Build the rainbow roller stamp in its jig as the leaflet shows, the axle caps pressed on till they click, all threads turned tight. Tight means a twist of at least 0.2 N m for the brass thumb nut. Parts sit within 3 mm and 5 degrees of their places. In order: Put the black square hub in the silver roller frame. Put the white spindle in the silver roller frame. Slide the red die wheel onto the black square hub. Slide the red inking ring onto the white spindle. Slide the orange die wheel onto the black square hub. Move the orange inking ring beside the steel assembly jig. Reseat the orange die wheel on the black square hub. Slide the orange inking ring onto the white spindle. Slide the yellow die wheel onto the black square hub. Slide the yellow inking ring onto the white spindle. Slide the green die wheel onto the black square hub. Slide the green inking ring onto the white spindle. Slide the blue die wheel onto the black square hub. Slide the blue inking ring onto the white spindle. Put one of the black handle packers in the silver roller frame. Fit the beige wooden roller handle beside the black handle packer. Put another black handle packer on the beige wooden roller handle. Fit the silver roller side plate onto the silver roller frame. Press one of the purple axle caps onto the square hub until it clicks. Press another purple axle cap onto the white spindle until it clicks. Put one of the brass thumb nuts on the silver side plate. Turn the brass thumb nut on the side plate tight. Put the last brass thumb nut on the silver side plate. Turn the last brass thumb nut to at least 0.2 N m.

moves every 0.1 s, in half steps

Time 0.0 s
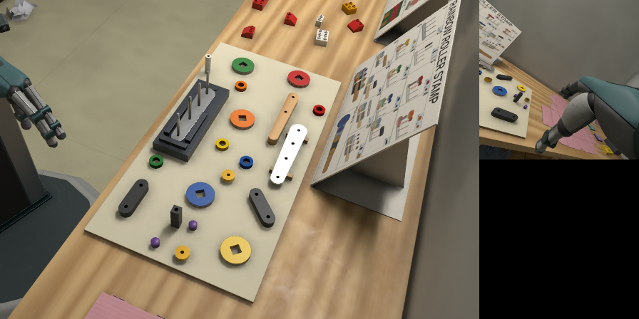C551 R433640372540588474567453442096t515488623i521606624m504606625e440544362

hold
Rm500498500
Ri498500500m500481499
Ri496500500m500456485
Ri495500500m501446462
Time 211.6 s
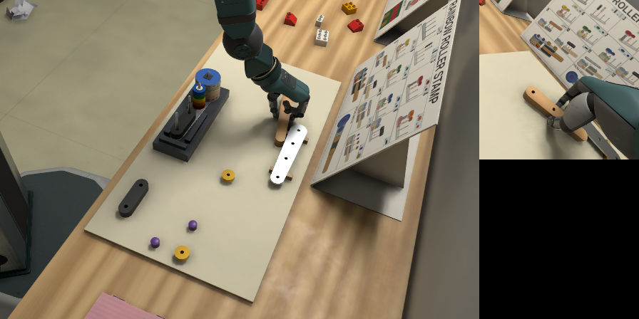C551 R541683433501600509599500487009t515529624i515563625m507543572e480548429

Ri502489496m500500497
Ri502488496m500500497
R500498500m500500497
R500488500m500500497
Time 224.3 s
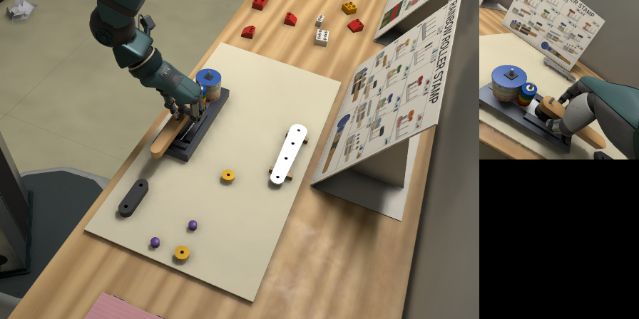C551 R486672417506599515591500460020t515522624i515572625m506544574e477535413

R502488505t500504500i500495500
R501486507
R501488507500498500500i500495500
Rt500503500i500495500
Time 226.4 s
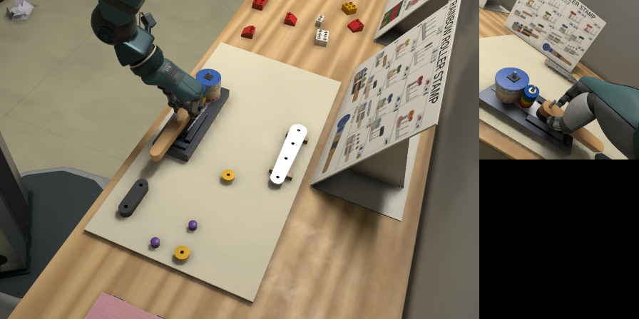C551 R486672418506599515592500461010t515528624i515563625m507544564e478535414

R500508500
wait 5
R500502500
R500504500
R500506500
hold
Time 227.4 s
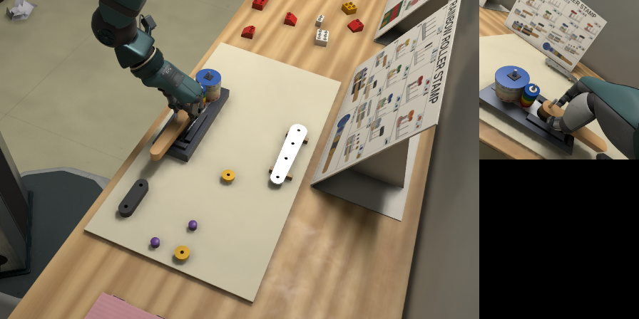C551 R487673418506599515592500461011t516528624i515563625m507545563e478536414

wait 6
R500500500
hold
hold
hold
R500500500
hold
hold
hold
Rt501511497i502490497
R500504500t500503499i500497499
R499506502t500499500i500501500
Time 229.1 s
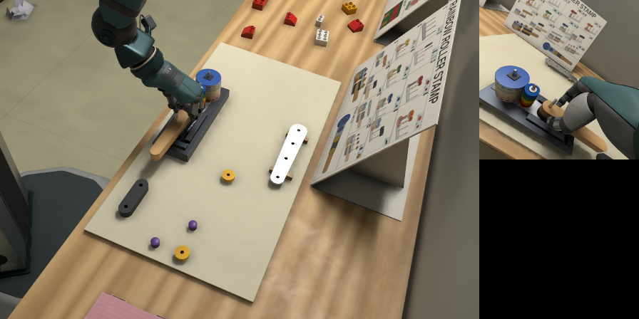C551 R487673418506599515592500461012t515527624i515563625m507545563e478536414

Rt500497500i500503500
R500504500t500495500i500506500m500500501
Rt500493500i500508500m500501503
Rt500497500i500505500m500498507
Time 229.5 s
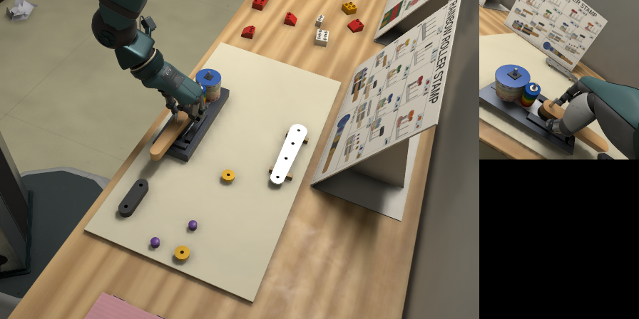C551 R486673418506599515592500461022t515521624i515571625m507545565e478537414

Rm500498508
Rm500499507
hold
hold
hold
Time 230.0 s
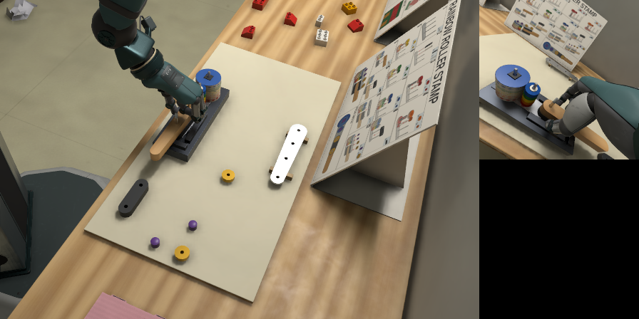C551 R486673418506599515592500461021t515521624i515572625m507544573e478537414

hold
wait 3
R500488500m500500501
R500476500
R497462497
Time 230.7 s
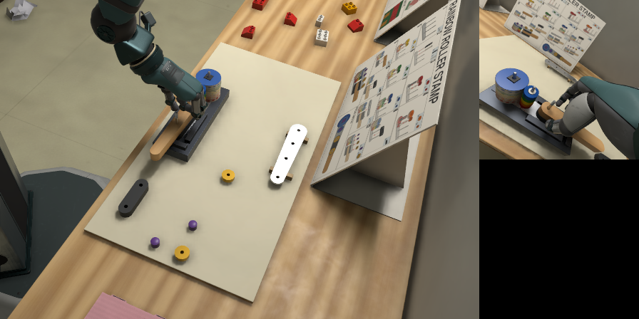C551 R486670418506599515592500461021t515521624i515572625m507544574e477534414

R494456487497500501500t500497500i500504500
R486470466492500503500
R475490445487500506500
R467506426484500508500
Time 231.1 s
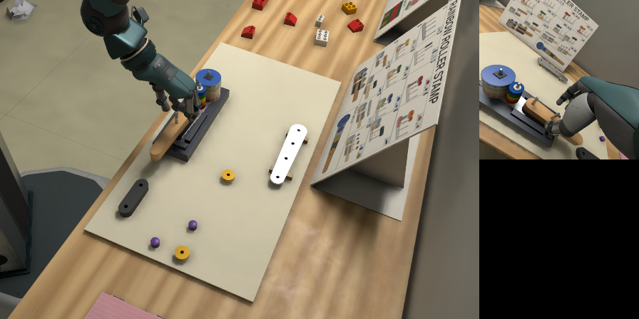C551 R482665410503600508592500461026t515519624i515575625m507544574e475527408

R462512413481498510500
R459516408479498509500
R458516407479500509500
R458516407479500509500
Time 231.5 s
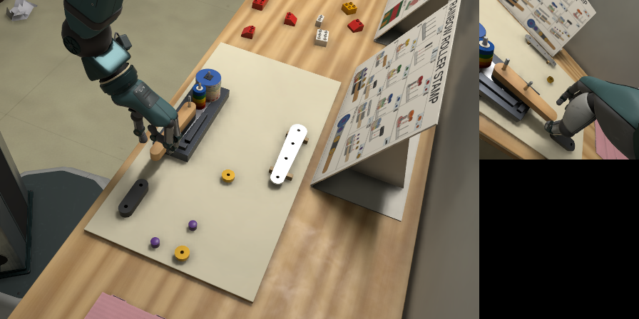C551 R474668390497600493592501461026t515519624i515576625m507544574e469530392

R459516408477498508500
R464518419480498507500
R469520433484500507500
R480522458490500504500
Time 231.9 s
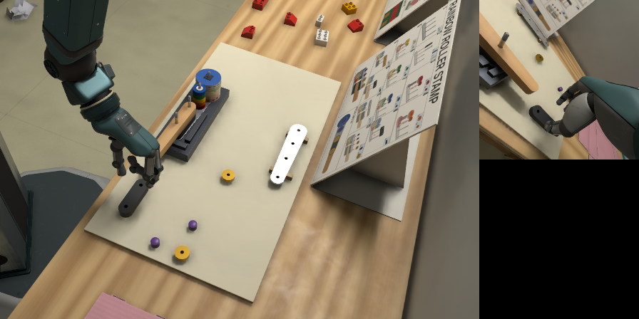C551 R467672374492598481592500462026t515519624i515576625m507544574e462534379

R489522480
R496514494
hold
hold
hold
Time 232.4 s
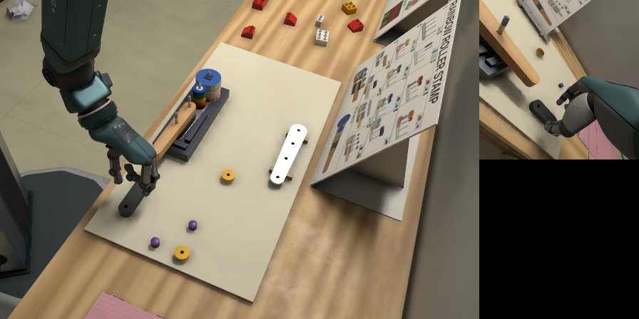C551 R466675373491597480592500462026t515519624i515576625m507544574e460537377

hold
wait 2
R501508498
R501516498
R501526498
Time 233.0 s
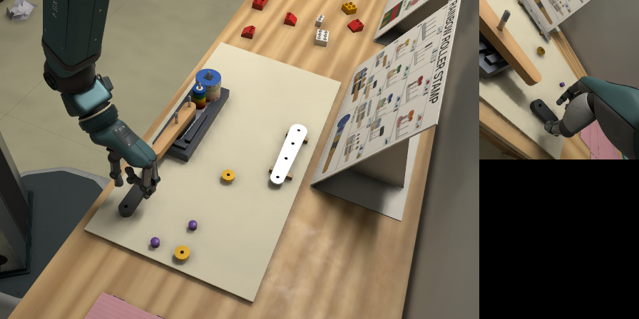C551 R466677373491597480592500462026t515519624i515576625m507544574e460539377

R500532500t500505500i500495500
R500530500
R500522500t500505500i500495500
R500510500t500504500i500495500
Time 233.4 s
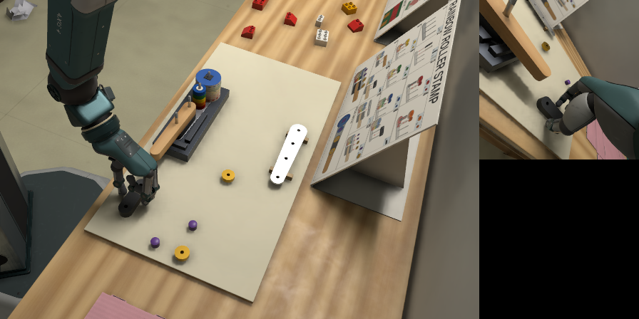C551 R466683373491597480592500462018t515524624i515570625m507544574e461545376

hold
Rt500503500i500495500
Rt500503500i500495500
Rt500503500i500495500
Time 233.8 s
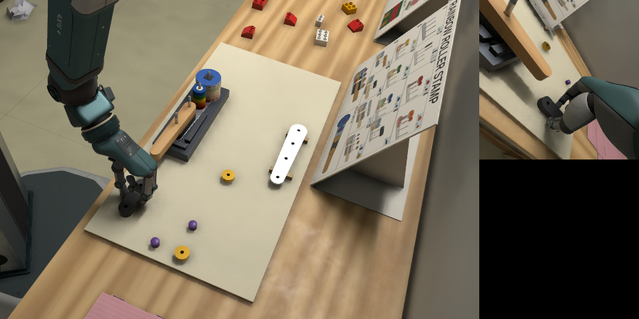C551 R466683373491597479592500462013t516527624i515565626m507544574e461545377

Rt500499500i500499500
Rt500504499i501496498m500500499
Rt500508498i501492497m500500497
Rt500511497i501490497
Rt501510498i501491498m500500497
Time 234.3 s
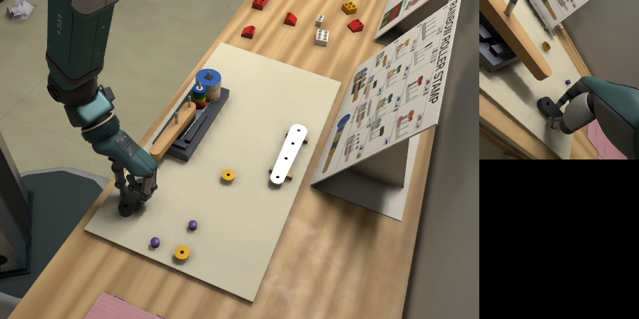C551 R466683373491597480592500462011t515527624i515564625m507544572e461545377

Rm500500497
Rm500500497
Rm500500497
hold
Rm500500497
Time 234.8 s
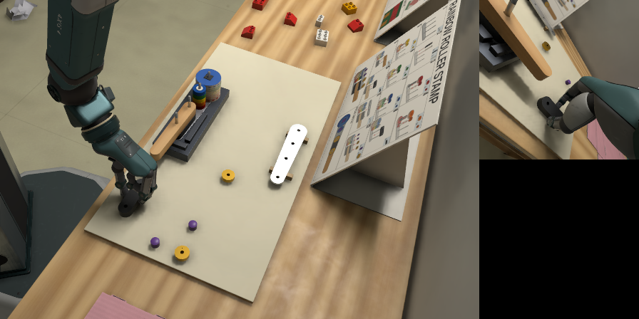C551 R466683373491597480592500462011t515528624i515564625m507544568e461545377

R501500498505508498500
R501500498510516496500m500500497
R499498497514522493500
R499498497515526491500m500501498
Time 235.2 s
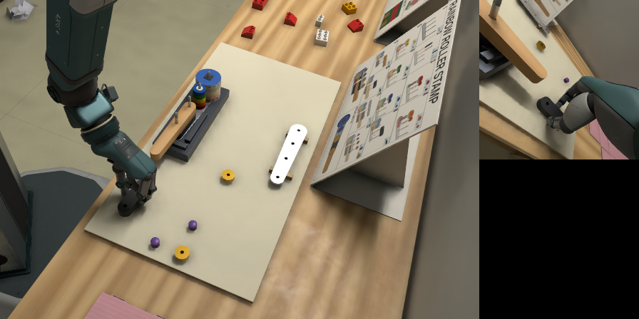C551 R466683373493599487588500453011t515528624i515564625m507544564e460545376

R499500497515526491500
R499500497515526491500
R497500497515528489500
R497500497513528488500
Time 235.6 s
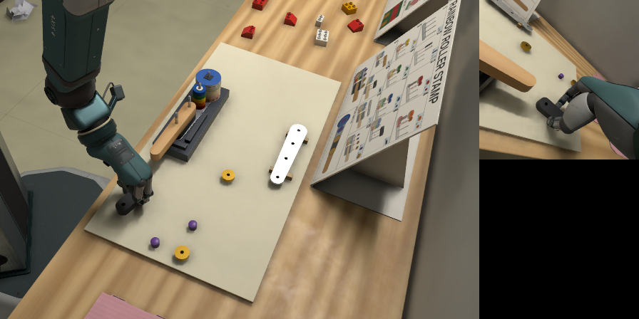C551 R466683373499600499577500436012t515528624i515564625m507545563e459544374

R497500497513528488500
R496500499512526487500t501507498i501493498
R496502499512524487500t500502500i500498500
R498502499509520489500t500499500i500501500
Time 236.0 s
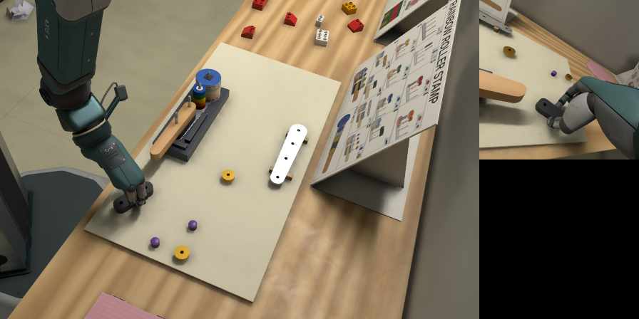C551 R466683372509599507563500422012t515527624i515564625m507545563e457546373

R498500499505512493500t500497500i500503500
Rt500496500i500504500
hold
Ri500503500m500499503
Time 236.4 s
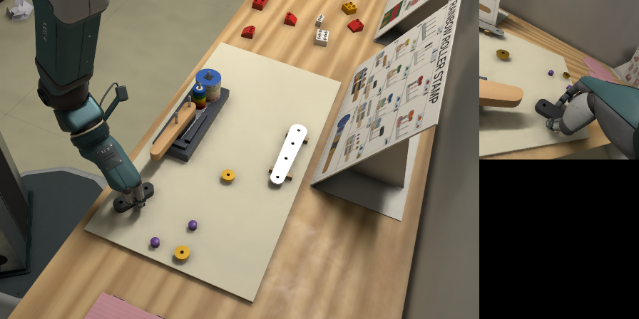C551 R466683372512599509559500419018t515524624i515568625m507545563e457546373

Rm500499507
Rm499498507
Ri500501500m499500506
Rm500499503
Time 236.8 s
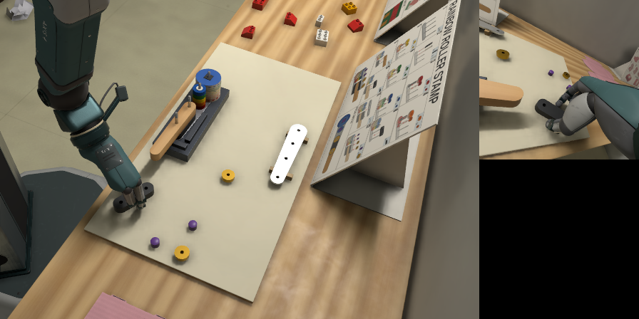C551 R466683372512599509559500419019t515523624i515571625m506543571e457546373

Rt501505500i500495500m500501503
Ri500495500
Rt500505500i500495500
Rt500504500i500495500m500500501
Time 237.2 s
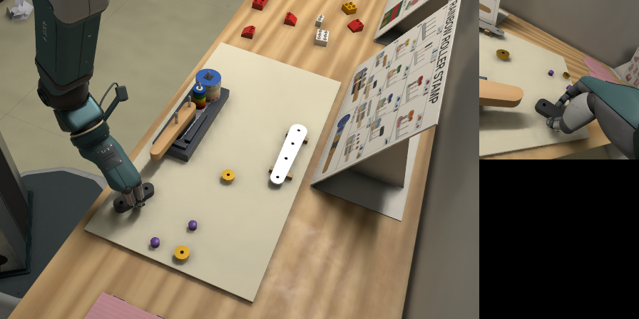C551 R466683372512599509559500419013t515527624i515566626m506544574e457546373

Rt500499500i500497500
Rt500503499i500496499
Rt501508498i501493498m500500497
Rt501511497i501490497
Rm500500497
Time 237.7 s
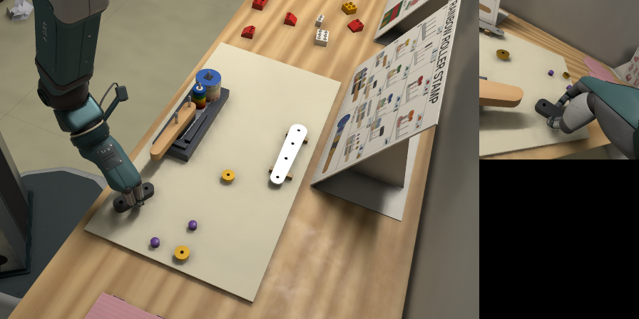C551 R466683372512599509559500419011t515528624i515564625m506544572e457546373

Rt501511497m500500497
Ri502490497m500500497
R500498500m500500497
R500486500
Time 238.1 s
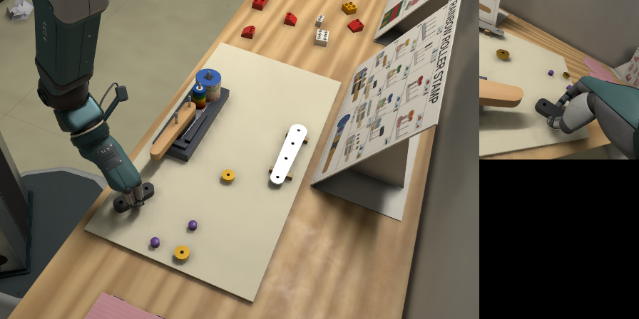C551 R466683372512599509559500419011t515528624i516565625m507544568e457546373

R500472500t500510498m500500497
R500450500
R500430504m500500497
R509428521500494500500
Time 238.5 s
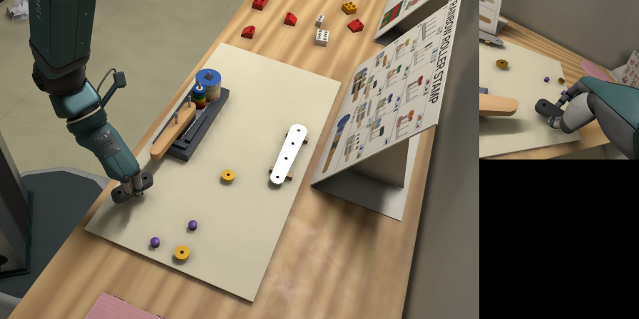C551 R466672373512599509559500419011t515528624i516564625m507544565e457536373

R520436541500488500500m500501498
R534452565501480498500
R543464586503474499500
R548472595503470499500
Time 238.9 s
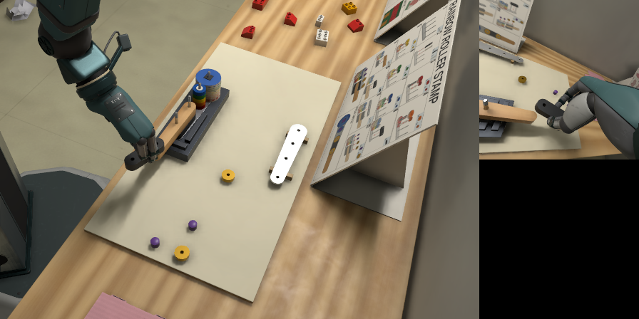C551 R472661385511599511570500428011t515528624i516564625m507545563e463525384

R549474597503470497500
R548474599503470497500
R547474597503470499500
R543480586503474499500
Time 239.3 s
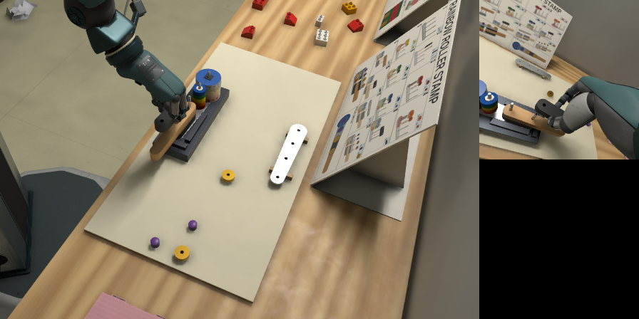C551 R482656405510598515584500445011t515528624i516564625m507545563e471519402

R534488570503480499500
R521504543503488499500
R511514522
R503512510
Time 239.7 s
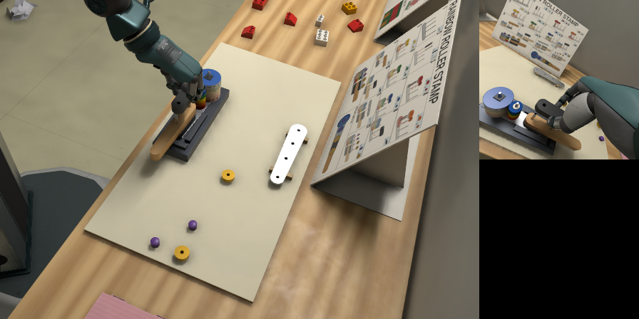C551 R487656415508598517589500454011t515528624i516564625m507545563e473519411

Rt502511497m500500499
hold
R500500500
hold
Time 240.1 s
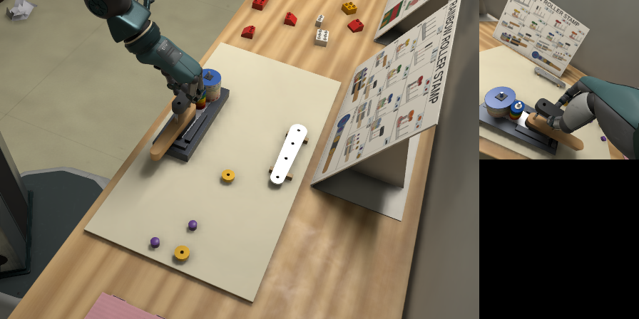C551 R486656415509598517589500454011t516529624i516565625m507545562e474519412

hold
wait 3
R500502500
R497504501500498500500
R497506503498496499500
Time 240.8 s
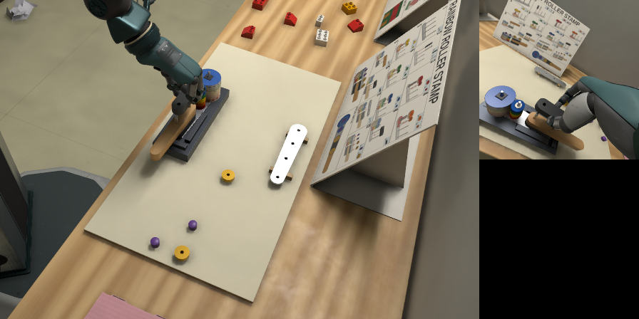C551 R486657415508598517589500454011t516529624i516565625m507545562e474520412

R494508504
R495510502499498502500
R495510502499498502500
R497510501
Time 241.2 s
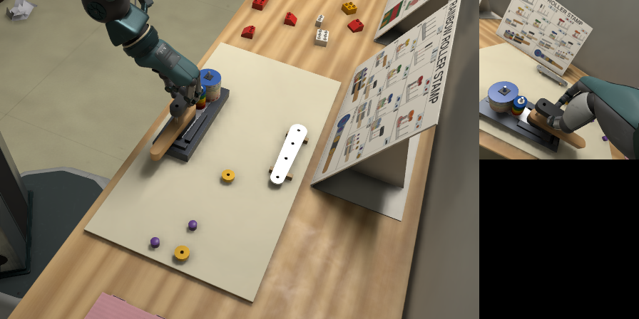C551 R485659416508598516590500456011t516529624i516565625m507545562e475522412

R499510502
R500510500
R500510500
R500506500
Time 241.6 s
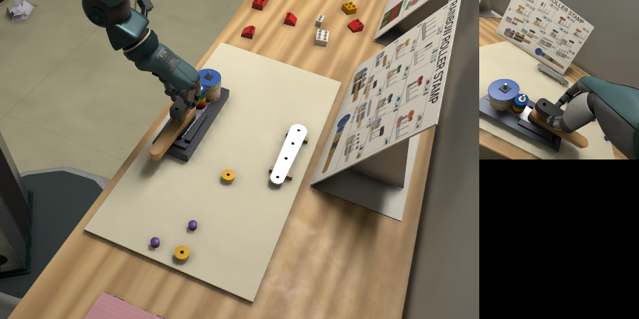C551 R485661416508598516590500456011t516529624i516565625m507545562e475525412

R500502500
hold
hold
R500506500
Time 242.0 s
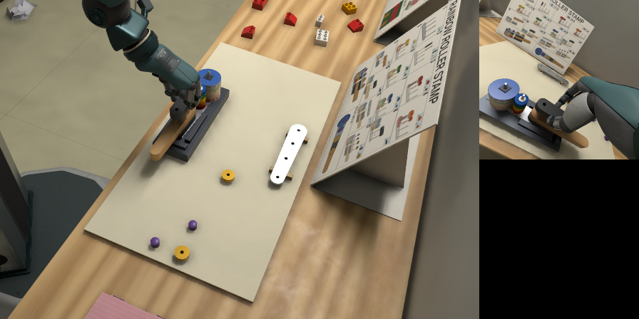C551 R485662416508598516590500456011t516529624i516565625m507545562e475525412

R500514500
R500520500
R500522500t500508498i501492498
R500518500t500503499i500497499
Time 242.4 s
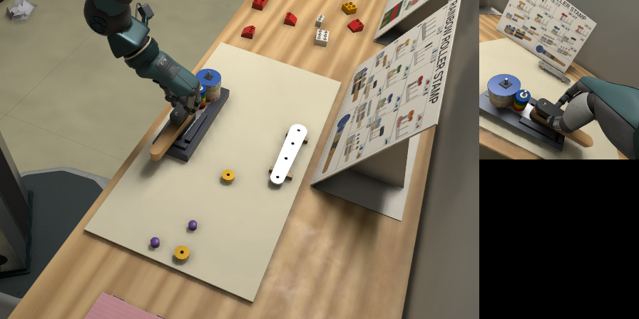C551 R485666416508598516590500456011t516528624i516565625m507545562e476529412

R500514500t500499500i500501500
Rt500497500i500503500
Rt500495500i500505500
Rt500494500i500506500m500499505
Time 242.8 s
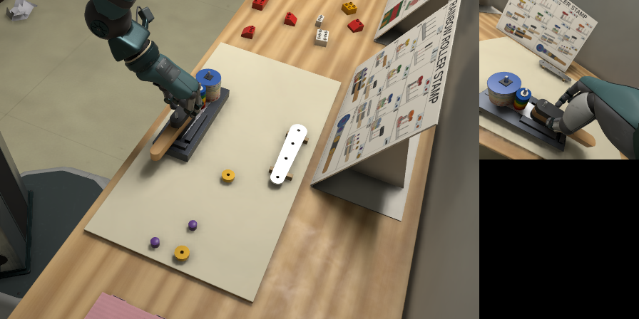C551 R485667416508598516590500456018t516524624i515569625m507545563e476531412

Ri500504500m500499506
Rt500498500m500501507
Rm500500506
Rm500499505
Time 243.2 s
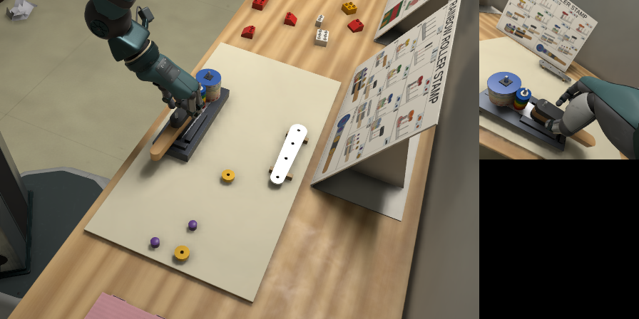C551 R485667416508598516590500456022t516521624i515572625m507544571e476531412

hold
Rm500500502
R500488500
R500474500
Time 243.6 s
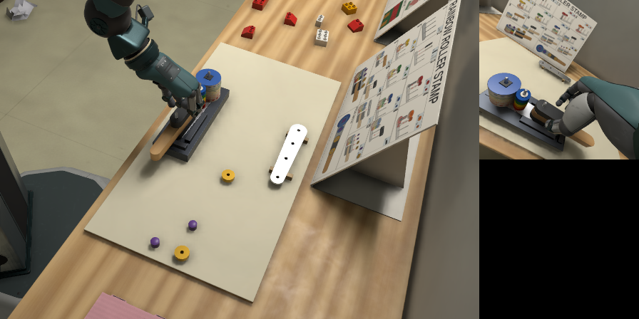C551 R485665416508598516590500456022t516521624i515572625m507543574e476530412

R507462499
R517460496t500494500i500506500
R542478491499498502500
R569504485497496501500
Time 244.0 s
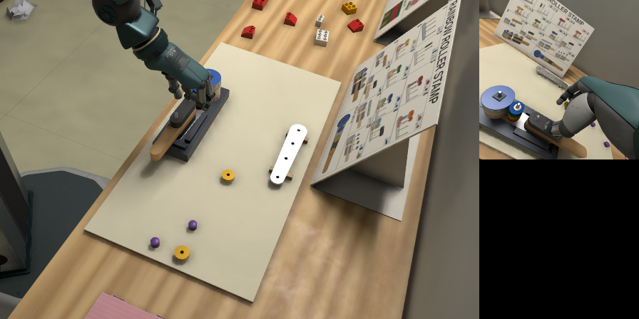C551 R492660415507599516590500457029t515516624i515577625m507544574e475522412

R592520481
R599526480497498501500
R602528477497498501500
R602530477497498501500
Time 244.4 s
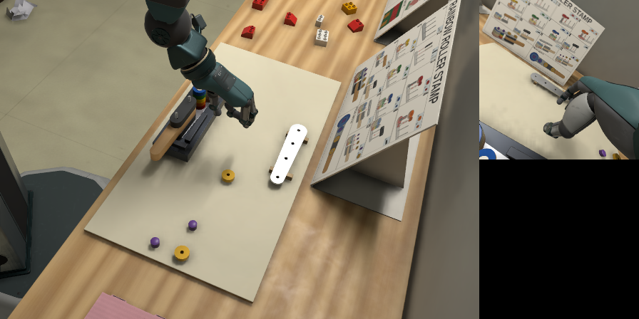C551 R513666410506599514591501459031t515515624i515578625m507544574e475525412

R604530477498496499500
R601530478498496499500
R593528477498498499500
R584524480498498499500
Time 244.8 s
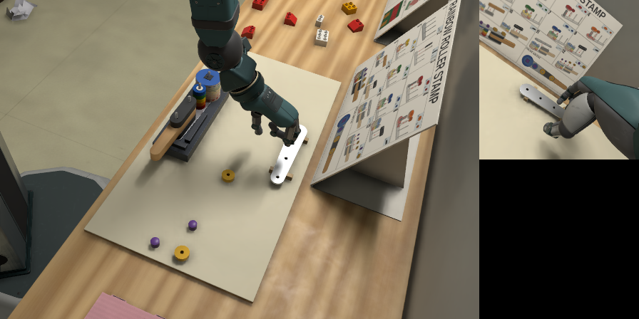C551 R534672405505599513592501461031t515515624i515578625m507544574e477535412

R560516485498498499500
R536510491
R516504493
hold
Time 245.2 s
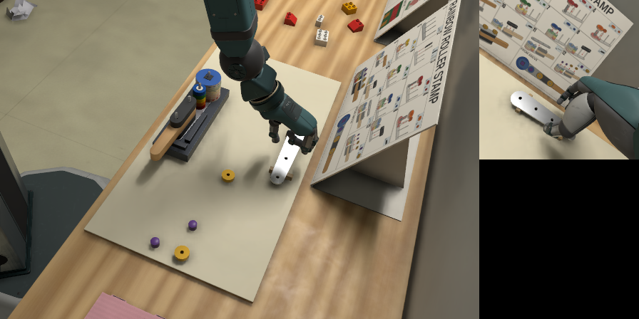C551 R541674404505599513592500461031t516515624i515578625m507544574e478541412

hold
R500500500
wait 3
R501508503
R502516505500498500500
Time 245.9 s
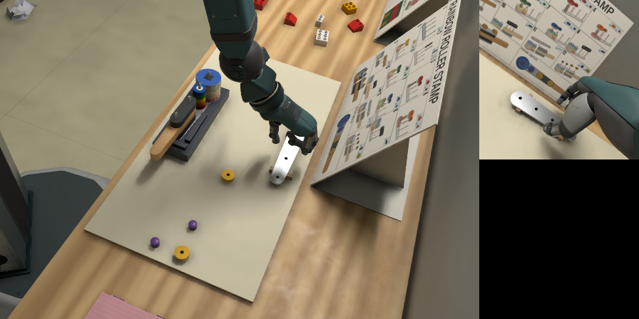C551 R541675404505599513592500462031t516515624i515578625m507544574e478541412

R503528510
R504534512500498500500t500505500i500495500
R504530510500498500500
R503520508500498500500t500505500i500495500
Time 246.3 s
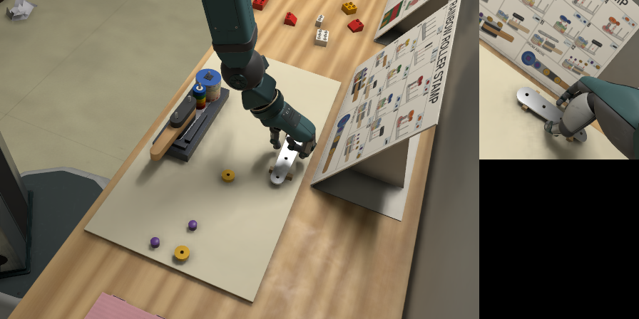C551 R542681406505599513593500463024t516519624i515574625m507544574e478548413

R500510504t500504500i500495500
Rt500504500i500495500
Ri500495500
Rt500504500i500495500
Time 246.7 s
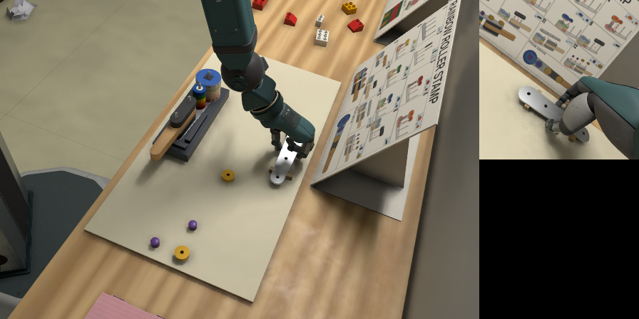C551 R542682406505599513593500463018t516523624i515569626m507544574e478549414

Rt499500500i500499500
Rt500505499i501495499m500500499
Rt500510498i501490497m500500497
Rt501513497i501487496
Ri501488497m500500497
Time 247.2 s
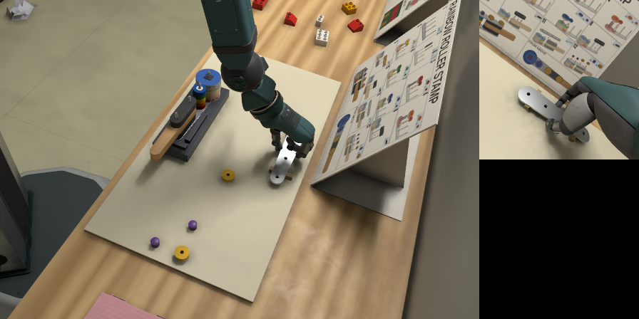C551 R542682406505599513593500463017t515524624i515567625m507544571e478549414

Rt501514497i502488497m500500497
Rm500500497
Rt501513497m500500497
hold
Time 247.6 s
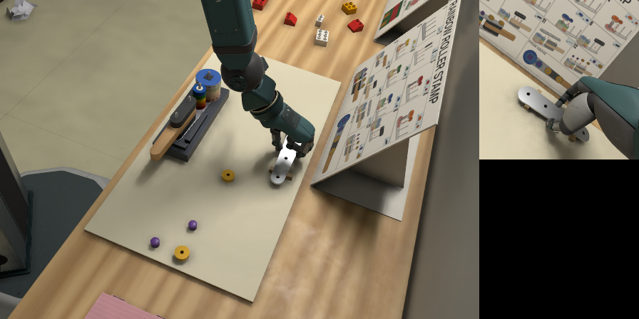C551 R542682406505599513593500463016t515524624i516567625m507544568e478549414

R498500499505508498500m500500497
R499500497510516496500t501510498i501491498
R499500497513518494500t500503499i500497499m500500501
R499500497511516494500t500499500i500501500
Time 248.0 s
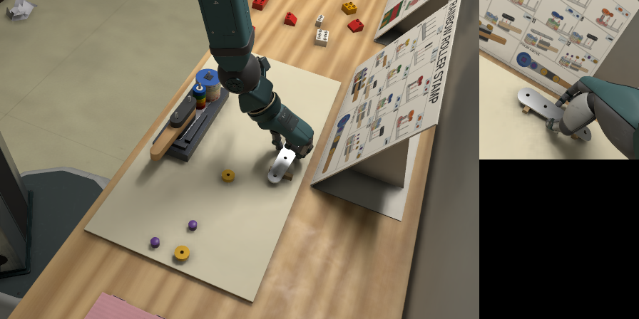C551 R542682406509598519589500454018t515523624i516568625m507544566e478549413

R498500499506510496500t500497500i500503500
R498500499503504499500t500496500i500504500
hold
Rt500498500i500503500m500500502
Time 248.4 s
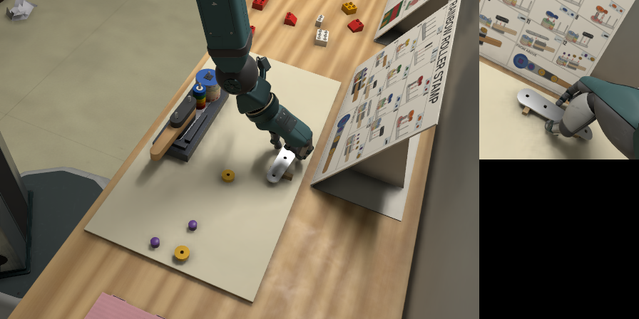C551 R542682406511597521587500451023t515520624i516572625m507544568e478550413

Rm500500504
Rm500500505
hold
Rm499500503
Rt500505500i500496500
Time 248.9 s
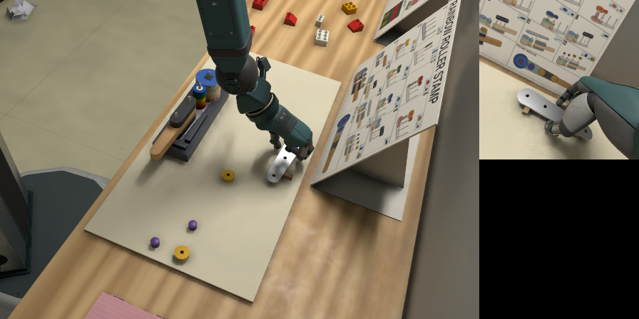C551 R542682406511597521587500451024t515519624i516574625m507544573e478550413

hold
Ri500496500
Rt500504500i500496500
Rt500498500i500496500
Rt500501500i500498500
Rt500507498i500493498m500500498
